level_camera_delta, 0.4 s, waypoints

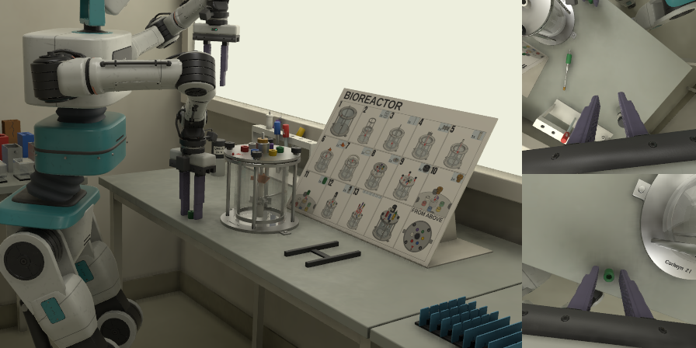R -161 591 1928, 0 100 0, 75 0 -66, 39. L -124 276 2224, 0 100 0, -98 0 21, 35. Base. Camera 607, 1 24 97, 100 -4 0

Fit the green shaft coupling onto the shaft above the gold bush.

R500498500500500500461 L500500500 B500500500
